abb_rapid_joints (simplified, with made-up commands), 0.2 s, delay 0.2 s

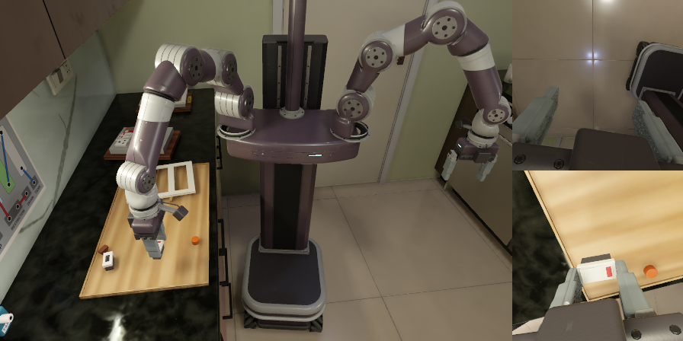R joints 22 33 25 81 0 42 66, 474 -353 111, 0 0 -100, -100 -4 0, 44. L joints 71 13 33 99 0 35 -70, 180 526 137, 0 0 -100, 0 -100 0, 94. Torso joints 761. Base. Camera 1007 -50 770, -79 -6 -61, -6 100 -2
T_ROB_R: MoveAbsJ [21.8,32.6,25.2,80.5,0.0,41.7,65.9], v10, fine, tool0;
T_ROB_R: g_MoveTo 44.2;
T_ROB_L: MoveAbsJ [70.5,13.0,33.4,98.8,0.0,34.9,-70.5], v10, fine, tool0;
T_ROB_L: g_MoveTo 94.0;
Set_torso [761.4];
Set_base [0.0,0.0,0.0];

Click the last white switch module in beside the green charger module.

T_ROB_R: MoveAbsJ [31.6,18.9,31.9,96.8,-0.7,32.7,46.6], v400, fine, tool0;
T_ROB_R: g_MoveTo 34.3;
T_ROB_L: MoveAbsJ [70.4,13.0,33.4,98.8,0.0,34.9,-70.4], v10, fine, tool0;
Set_base [-0.2,0.0,0.0];
